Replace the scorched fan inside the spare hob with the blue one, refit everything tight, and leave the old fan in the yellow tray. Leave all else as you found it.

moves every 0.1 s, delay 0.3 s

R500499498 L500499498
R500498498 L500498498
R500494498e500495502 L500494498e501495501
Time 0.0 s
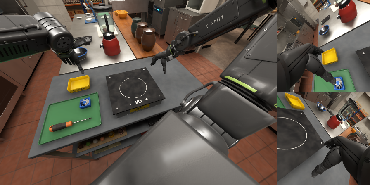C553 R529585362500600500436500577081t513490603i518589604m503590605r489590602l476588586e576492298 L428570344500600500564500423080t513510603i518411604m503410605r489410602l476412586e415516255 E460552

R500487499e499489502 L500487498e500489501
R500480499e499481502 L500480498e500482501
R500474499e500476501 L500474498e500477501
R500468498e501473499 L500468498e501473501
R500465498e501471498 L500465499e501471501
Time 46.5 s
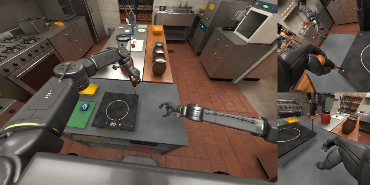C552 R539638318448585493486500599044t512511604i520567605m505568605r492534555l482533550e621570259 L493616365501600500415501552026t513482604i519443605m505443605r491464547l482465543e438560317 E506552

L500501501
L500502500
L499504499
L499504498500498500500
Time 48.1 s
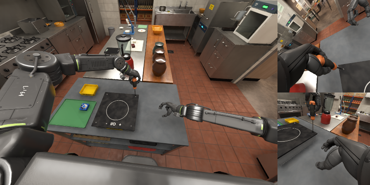C552 R539637319448585493486500599044t512511604i520567605m505568605r492534555l482533550e621570260 L494617366497600500409497459026t513482604i519444605m505443605r491464547l482465543e420548313 E506551

L499503499501443499500
L499502501502439499500
L499502502503437499500e529510510
L499503501502437500500e539507511
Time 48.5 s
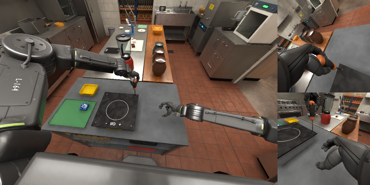C552 R539637319448585493486500599044t512511604i520567605m505568605r492534555l482533550e621570260 L494617364498600498443497418026t512482604i519444605m505443605r491464547l482465543e423537313 E506552

L500503500502437500500e547502510
L500503499501437501500e555498508
L499503498501437501500e562494505
L498503498501437501500e565493501
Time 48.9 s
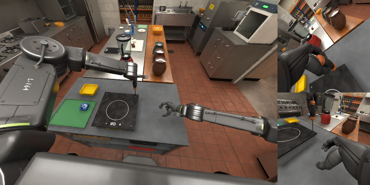C552 R539637319448585493486500599044t512511604i520567605m505568605r492534555l482533550e621570260 L494617365500600498507498400026t512482604i519444605m505443605r491464547l482465543e430540315 E506552

L498503498501441501500e564493497
L499503499500446501500e562495493
L499502499500460501500e550497493
L500502499501476501500
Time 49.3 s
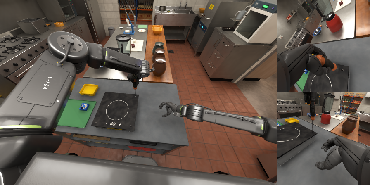C552 R539637319448585493486500599044t512511604i520567605m505568605r492534555l482533550e621570260 L494617365501600499569499428026t512482604i519444605m505443605r491464547l482465543e447538317 E506551

hold
hold
L498503499500498500500
hold
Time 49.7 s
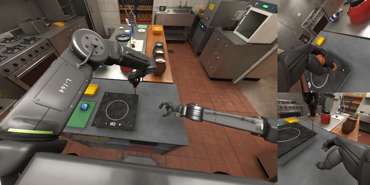C552 R538637319448585493486500599044t512511604i520567605m505568605r492534555l482533550e620570260 L494617365500600499592499462026t512482604i519444605m505443605r491464547l482465543e462535315 E506551

hold
L498502499500500500500
L498499499500502500500
L498495499500505500500
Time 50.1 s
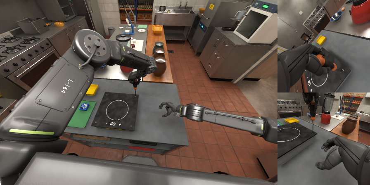C552 R539637319448585493486500599044t512511604i520567605m505568605r492534555l482533550e621570260 L494617365501600500593499464026t512482604i519444605m505443605r491464547l482465543e464536315 E506552

L498494499500514500500
L498494499500526500500
L498495499500543500500e467486501
L498495498500558500500e445496504
L499496499500567499500e431506504
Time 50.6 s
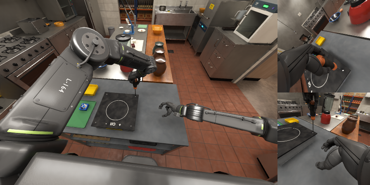C552 R539637319448585493486500599044t512511604i520567605m505568605r492534555l482533550e621570259 L494616365501600499591499459026t513482604i519444605m505443605r491464547l482465543e463534314 E506552

L499495499500572499500e424512500
L499495500501574499500e426518496
L498495499501574499500e433518492
L498495499501572499500e447512490
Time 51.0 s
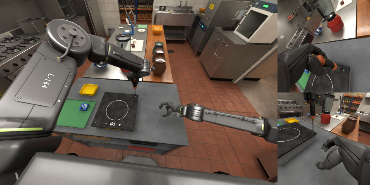C552 R538637319448585493486500599044t512511604i520567605m505568605r492534555l482533550e620569260 L493615365500600498556499417026t513482604i519444605m505443605r491464547l482465543e449531315 E506552

L498496499501570499500
L498496500501565499500
L499495502502558498500e478522496
L499495503502554498500e481541499
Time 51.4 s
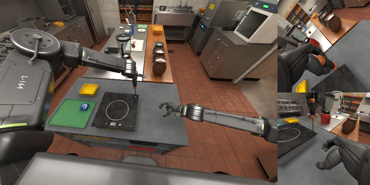C552 R539637319448585493486500599044t512511604i520567605m505568605r492534555l482533550e621569259 L494614365499600498478497402026t513482604i519444605m505443605r491464547l482465543e428535313 E506551

L499496503501556498500e487552500
L497497501500561498500e505552506
L498496500499567497500
L500496499499571497500
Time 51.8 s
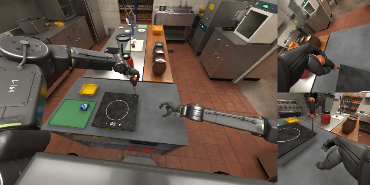C552 R539637319448585493486500599044t512511604i520567605m505568605r492534555l482533550e621569260 L494613365497600499422497438026t513482604i519444605m505443605r491464547l482465543e419540312 E506552

L501496498499566497500
L502496497500555497500e556508513
L501496497500538498500e545497509
hold
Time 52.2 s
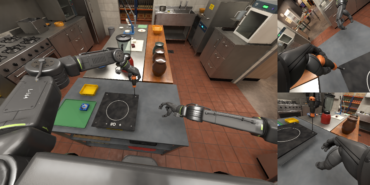C552 R539638319448585493486500599044t512511604i520567605m505568605r492534555l482533550e621570259 L493613366497600500400497502026t513482604i519444605m505443605r491464547l482465543e424556314 E506551

hold
hold
hold
hold
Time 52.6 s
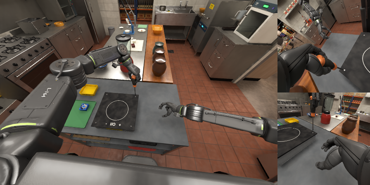C552 R539638318448585493486500599044t512511604i520567605m505568605r492534555l482533550e621570259 L493612366500600500413500550026t513482604i519444605m505443605r491464547l482465543e437557317 E506551

L500503498
L500507497500501500500
L500510497
L500511497
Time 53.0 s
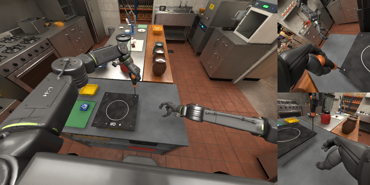C552 R539637318448585493486500599044t512511604i520567605m505568605r492534555l482533550e621570259 L493612366500600500414500552026t513482604i519444605m505443605r491464547l482465543e439556317 E506552

hold
L499504498
hold
Lt503479494i499510497
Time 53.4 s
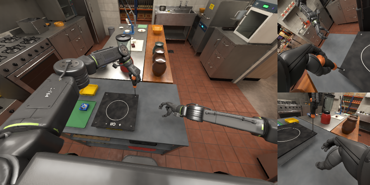C552 R539637318448585493486500599044t512511604i520567605m505568605r492534555l482533550e621570259 L494614366500600500415500552026t513482604i519444605m505443605r491464547l482465543e439558317 E506552

hold
hold
L499500498
L499502498500499500500
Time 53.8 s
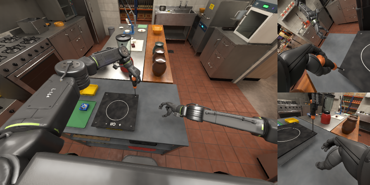C552 R539637318448585493486500599044t512511604i520567605m505568605r492534555l482533550e621570259 L494616365500600500415500552026t513482604i520444605m505443605r491464547l482465543e439558317 E506551

L499503498
L498504498
hold
hold
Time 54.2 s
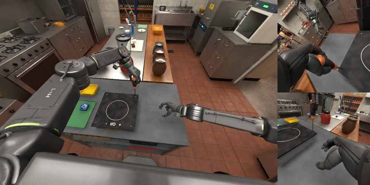C552 R539637318448585493486500599044t512511604i520567605m505568605r492534555l482533550e621570259 L494616365500600500415500552026t514482604i520443605m505443605r491464547l482465543e439559317 E506551

L499500498
hold
hold
hold
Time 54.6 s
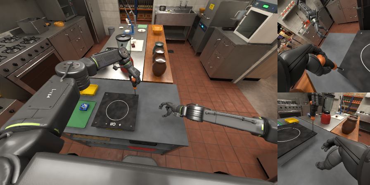C552 R539637319448585493486500599044t512511604i520567605m505568605r492534555l482533550e621570259 L493617365500600500414500552026t514482604i520443605m505443605r491464547l482465543e439559317 E506551

L500500497500496500500t501480495i499511497
L500500496500490500500
L500500495500479500500
L499500496500468499500e464493494
L499501496500456499500e457485490
L499501497500447499500
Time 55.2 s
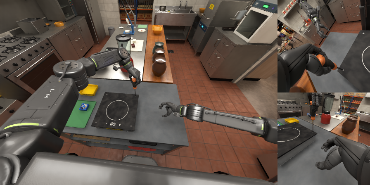C552 R539637319448585493486500599044t512511604i520567605m505568605r492534555l482533550e621570259 L494617365499600500411499546026t513482604i520443605m505443605r491464547l482465543e437559317 E506551

L499500497500441499500
L500500497500440499500e483456493
L501500497501447498500
L501500498501455498500
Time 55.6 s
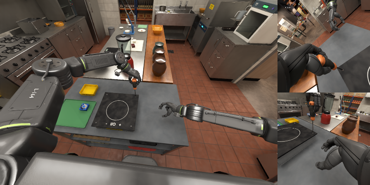C552 R539638319448585493486500599044t512511604i520567605m505568605r492534555l482533550e621570259 L494618365498600500400498500026t513482604i521444605m505443605r491464547l482465543e425555314 E506551

L499500498500461498500e531443499
L498500497499463499500e529458499
L498500497499461499500e513487501
L499500498501458499500e497515503
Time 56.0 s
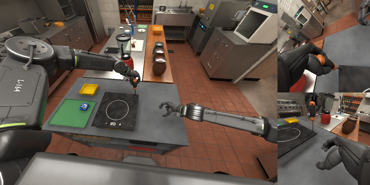C552 R539637319448585493486500599044t512511604i520567605m505568605r492534555l482533550e621569260 L494617365499600500417499445026t513482604i521444605m505443605r491464547l482465543e422539313 E506552

L498500501502451500500e495530506
L498499503503445500500
L498499503502440500500
L499499501502438500500e536513511
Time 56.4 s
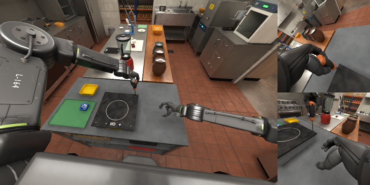C552 R539637319448585493486500599044t512511604i520567605m505568605r492534555l482533550e621569260 L494617363500600498447498415026t513482604i521444605m505443605r491464547l482465543e427531313 E506551

L500500500501437501500e547506510
L500500499501437501500e556500508
L500500498500437501500e560496504
L499500498500437502500e566497501
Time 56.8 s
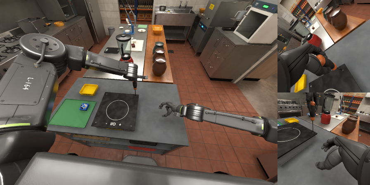C552 R539637319448585493486500599044t512511604i520567605m505568605r492534555l482533550e621569260 L494617364501600499509499400026t513482604i521444605m505443605r491464547l482465543e431538315 E506551

L499500498500441502500e565497497
L499500498500448502500e562496493
L500500499501462501500e548498493
hold
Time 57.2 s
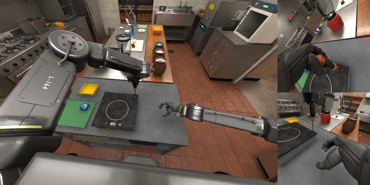C552 R539637319448585493486500599044t512511604i520567605m505568605r492534555l482533550e621569260 L493617365501600499571499429026t513482604i521444605m505443605r491464547l482465543e448537317 E506552

L500499499501489500500
L499500498500496500500
Lt503479494
hold
